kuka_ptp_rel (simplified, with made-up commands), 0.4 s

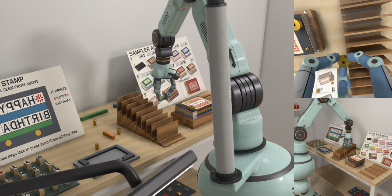R joints 30 24 108 6 42 -74, 396 -231 137, 0 1 -100, 76 64 0, 18, tips 0 -15 146, 15 9 146, -16 9 146. Torso joints 276. Base. Camera -511 1205 821, 52 -76 -38, -82 -57 1

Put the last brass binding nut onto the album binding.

PTP_REL {A1 7.88, A2 4.77, A3 -4.18, A4 1.27, A5 -0.30, A6 -23.80}
GRIP(3.4)
